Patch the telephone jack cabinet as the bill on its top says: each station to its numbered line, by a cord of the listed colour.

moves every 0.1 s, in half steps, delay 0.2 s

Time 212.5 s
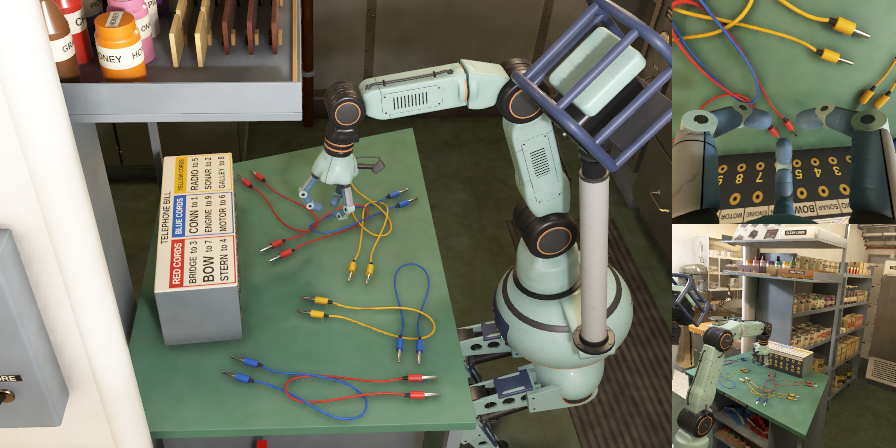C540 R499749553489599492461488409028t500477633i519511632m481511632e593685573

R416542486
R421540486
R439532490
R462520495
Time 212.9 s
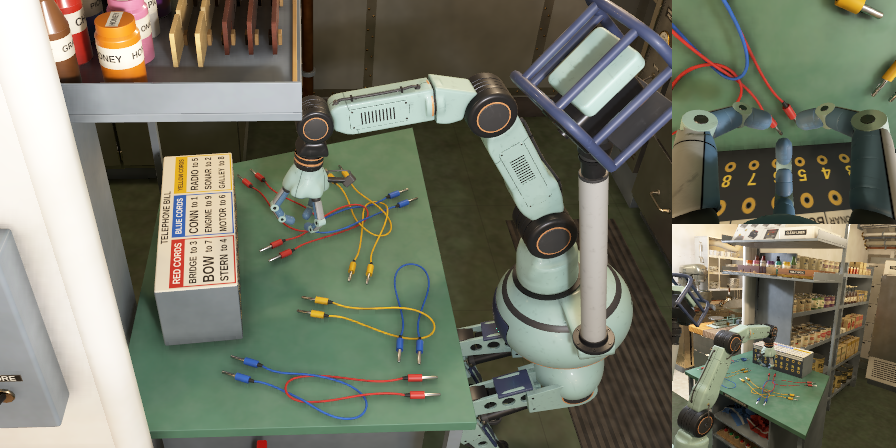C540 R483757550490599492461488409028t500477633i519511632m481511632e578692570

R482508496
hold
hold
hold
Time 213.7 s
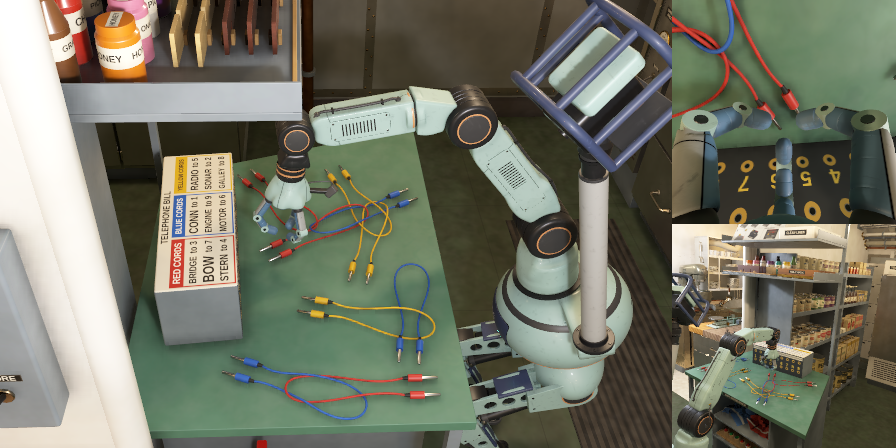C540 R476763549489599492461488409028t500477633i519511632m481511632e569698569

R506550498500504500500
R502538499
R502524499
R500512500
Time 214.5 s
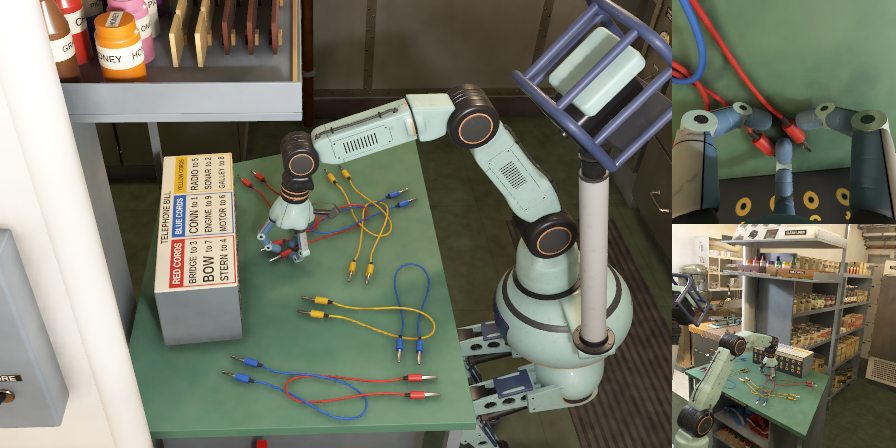C540 R477775549488599493458488410028t500478632i519511632m481511632e569698568

Rt500504501i496498500m504498500
hold
R500504500t500504500i496498500m504498500
Rt500503500i496498500m504498500
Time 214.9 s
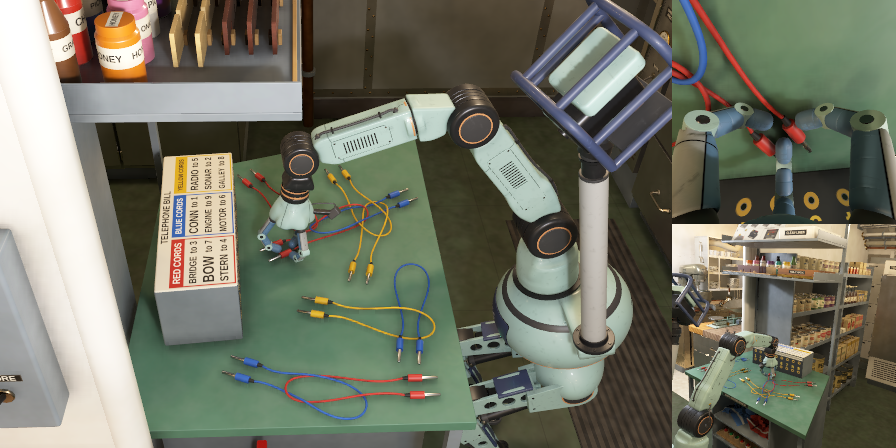C540 R477775549488599493458488410024t500480632i518510633m483510633e569698568

Rt500503500i496498500m504498500
Rt500503501i501500500m500501500
Rt500503501i501501500m499501500
Rt500504501
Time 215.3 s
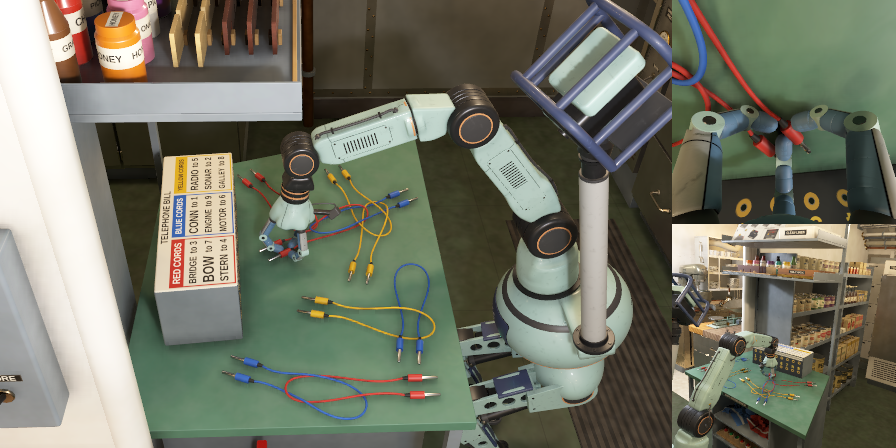C540 R477775549488599493458488410017t500484632i515508633m485508633e570698568

Rt500504501
Rt500499500i499499499m501499499
Rt500503497i492495495m508495495
Rt500508494i485491490m514492490
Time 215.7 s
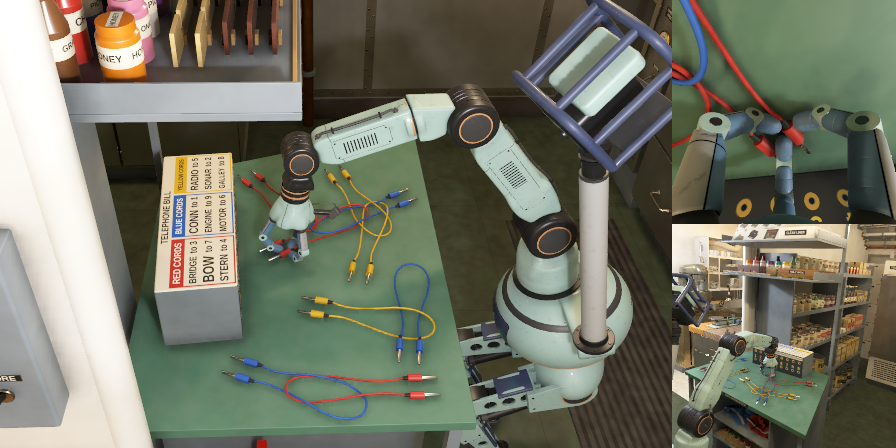C540 R477775549488599493458488410016t500489633i516510633m484509633e570698569

Rt500511492i482490486m517491487
Rt500510493i483490487
Rt500509494i483489487m514496491
Rt500507497i485489490m511499494
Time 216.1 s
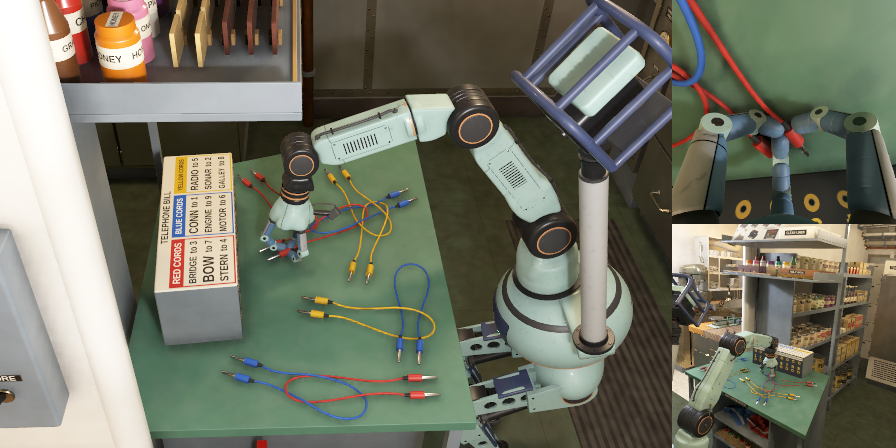C540 R477776549488599492458488410007t500492629i513510631m490501628e569698568

Rt500505498i489490492m509501496
Ri488489492
Rt500506497m510500495
hold
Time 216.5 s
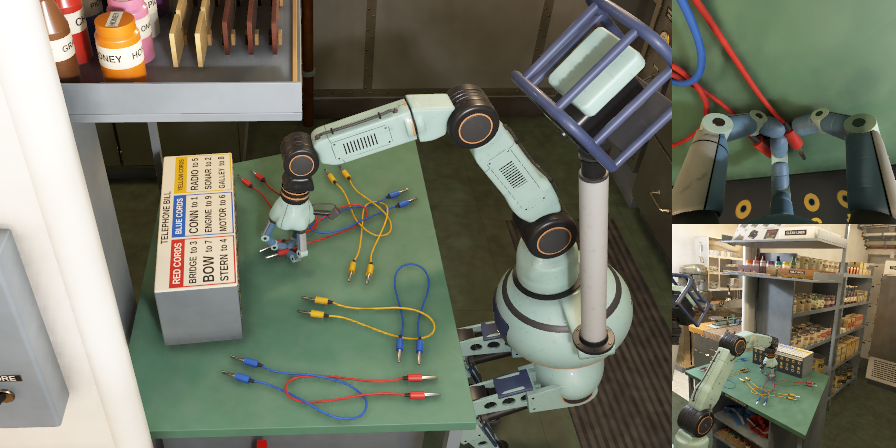C540 R477776549488599492458488410007t500493630i512511632m490500629e569698568

hold
hold
R501486497
R504472494500498500500i487489490
R517456483500490500500
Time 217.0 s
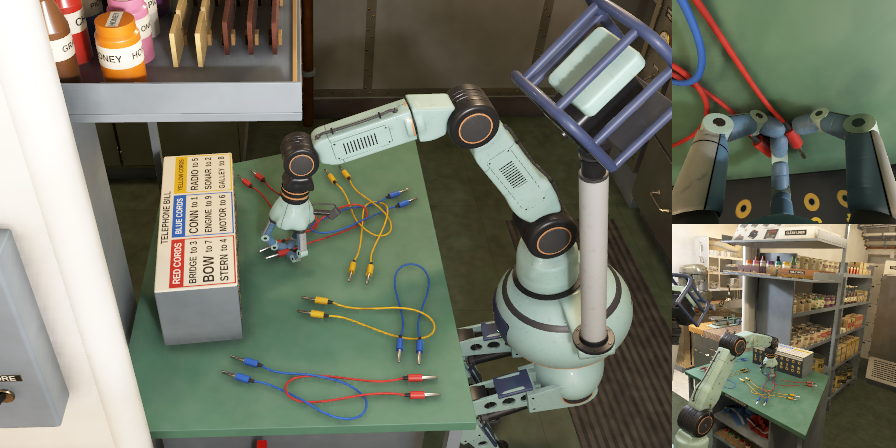C540 R477776549488599492458488410006t500493630i512511633m490500630e569698568

R531448468500480500500
R547458449500470500500
R556476437500462500500
R555502440499464498500
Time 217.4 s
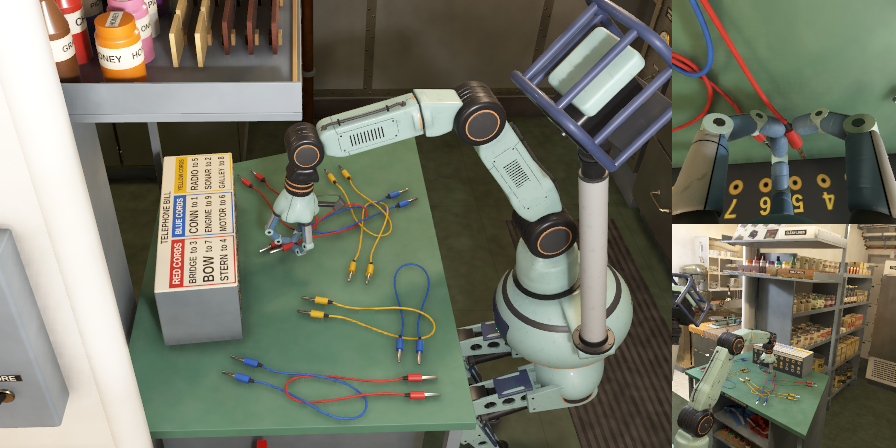C540 R482766543488599491468488406006t500493630i512511633m490500630e576694568

R546524450499470498500t500507496
R529538468499480498500
R514542484
R504534494500498500500i487488490m511499494
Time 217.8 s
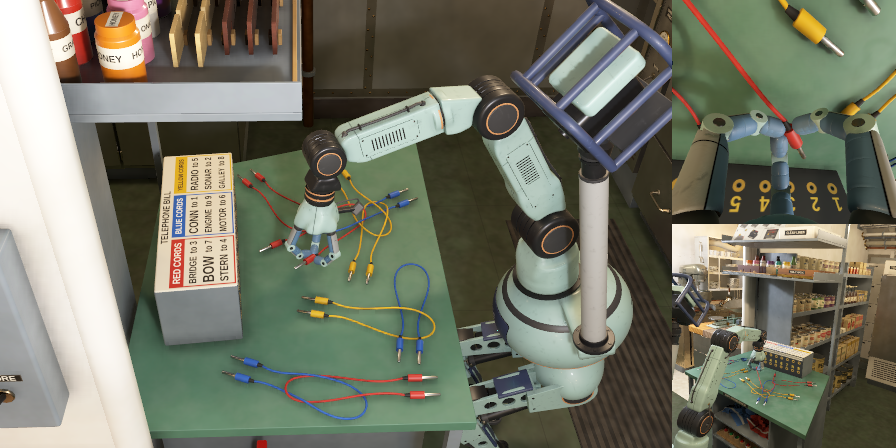C540 R493766532491599489490488401006t500493630i512511633m490500630e580691567

R502526499
R500516500
R500510500
hold
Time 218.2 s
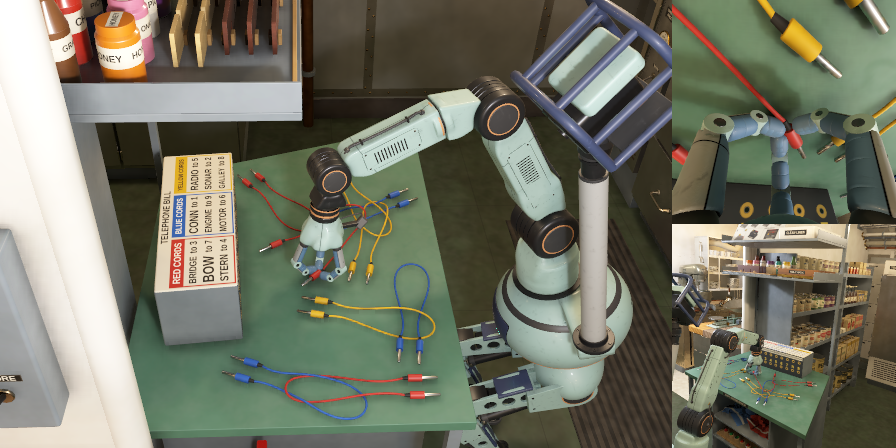C540 R495774530492599489494488401006t500493631i512511633m490500630e580692566

hold
hold
Ri486489489m510498493
R498498501t500503497i489491492m507500496
Rt500494500i498495496m498504499
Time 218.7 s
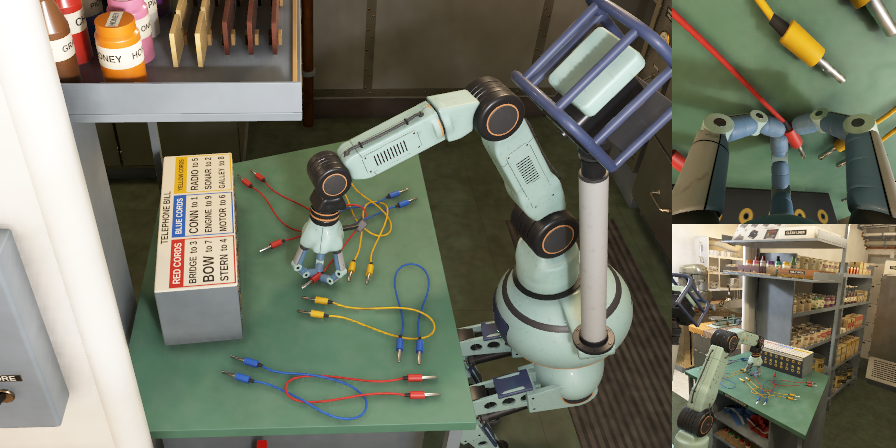C540 R495775530492599489494488401006t500493631i512511633m490500630e579692566

Rt500487502i505500499m491508502
Rt500486502i507501499m491512503
Rt500488502i507502500m491510503
Rt500495501i504501501m496506502
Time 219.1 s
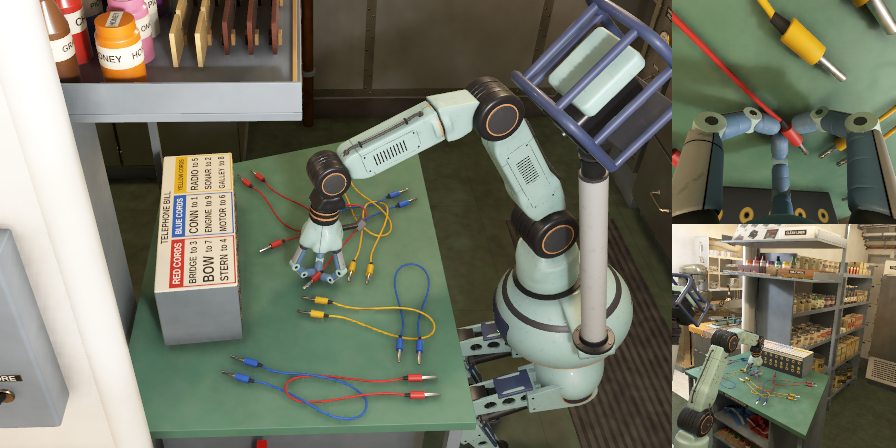C540 R494775530492599489494488401017t500484632i515510632m485504631e579692566

R500498500t500499500m499502500
R500490500t500501500m501500500
R499480503i499500500
R495462508500502500500
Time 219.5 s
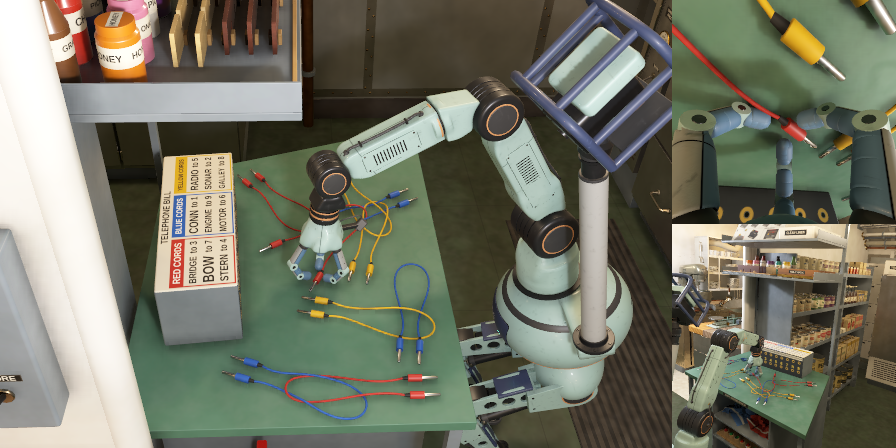C540 R494775530492599489494488401030t500477633i520511633m480512633e579692566

R486450516500506500500
R474452528500512500500
R466460540499516498500
R458474549499520498500
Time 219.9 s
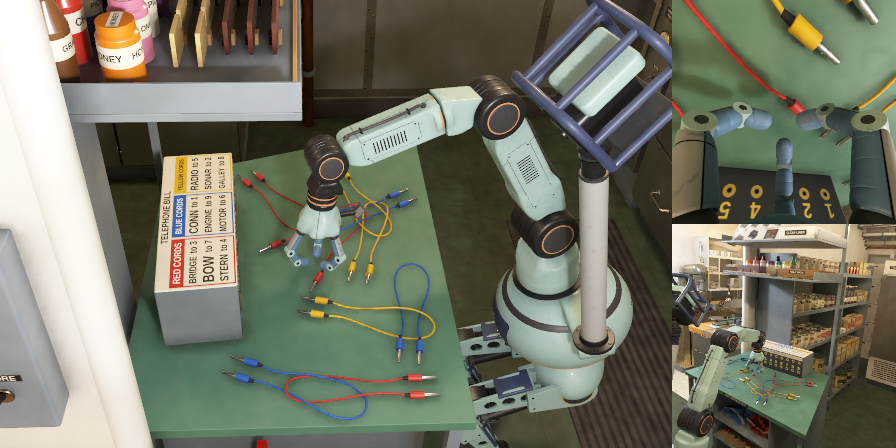C540 R492766533491599489490488401029t500478633i519511633m481511633e580691567

R453482553500524500500
R454488555500526500500
R452492556500524500500
R455500552500522500500
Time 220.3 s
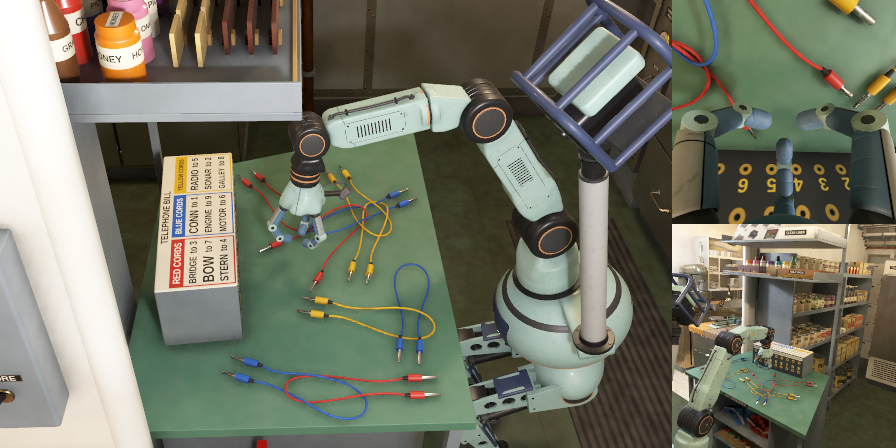C540 R483760544490599490474488404029t500478633i519511633m481511633e575694568

R461510546501520502500
R472514534501514502500
R481512519
R491506510500502500500
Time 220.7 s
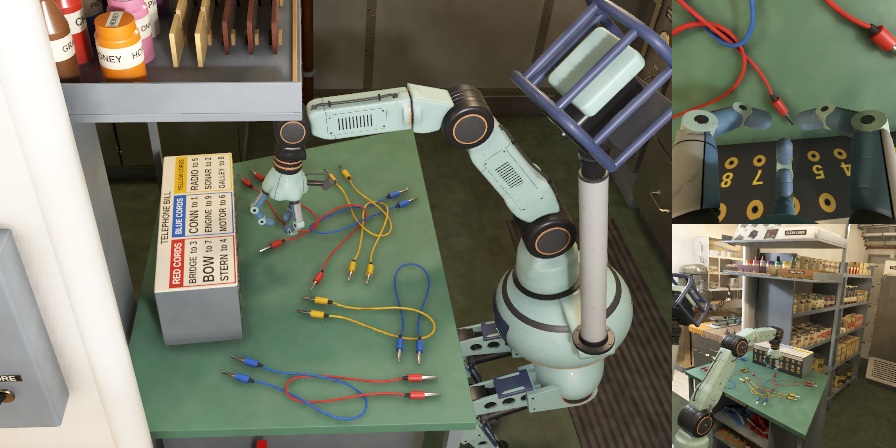C540 R473761554489599491459488409029t500478633i519511633m481511633e568699570

R499504503
hold
hold
R499512498
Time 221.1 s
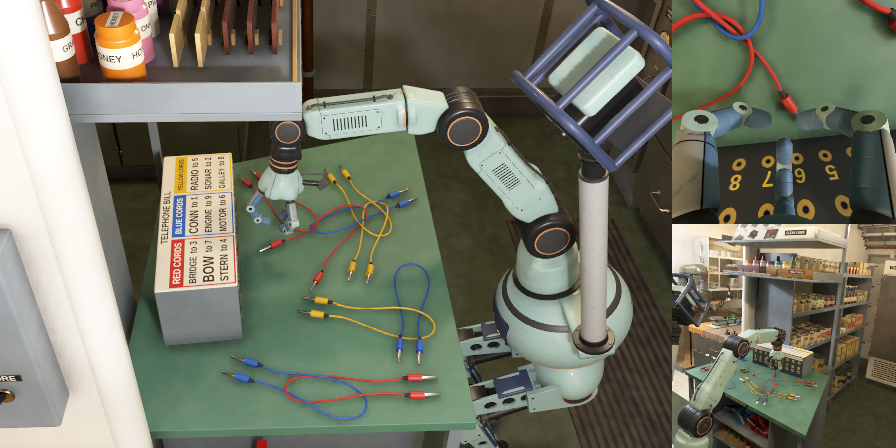C540 R472762556489599491458487410029t500478633i519511633m481511633e565701571

R499524498
R499540498503500501500
R499548498
R499544498
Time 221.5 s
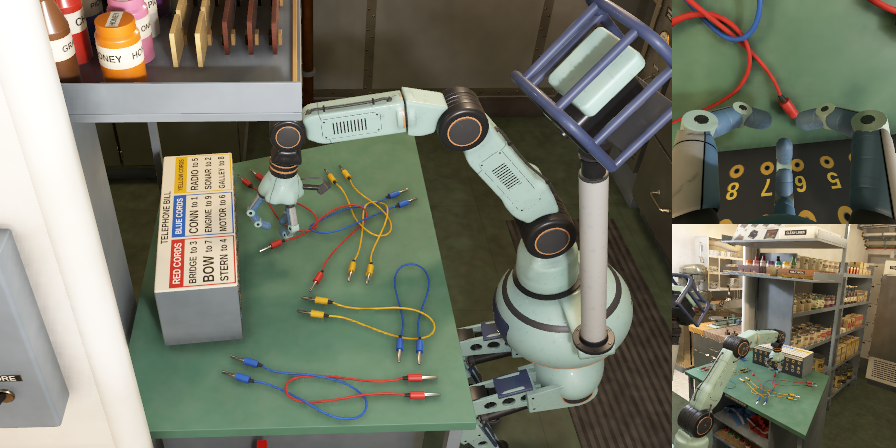C540 R472766556489599492458488410029t500478633i519511633m481511633e565701570

R500532500
R500520500
R500510500
hold
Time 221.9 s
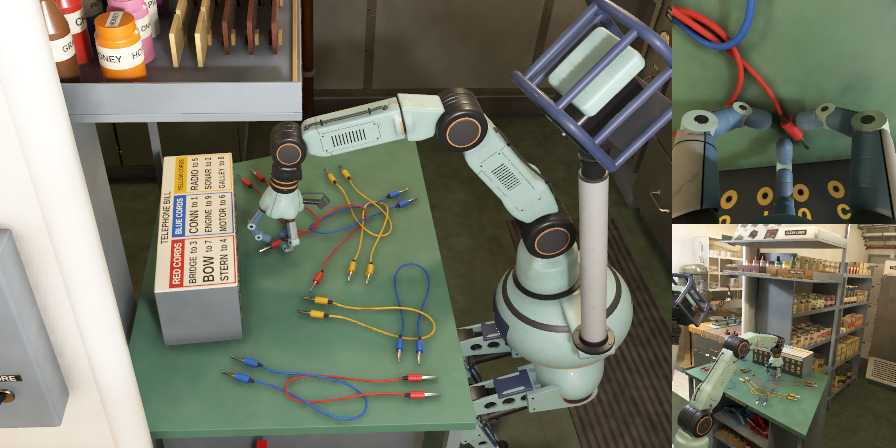C540 R472775556488599493458488410029t500478633i519511633m481511633e565701570

R500502500
hold
R500502500
Rt500504501i496497500m504497500
R500504500
Ri496497500m504497500
Rt500503501i495497500m505497500
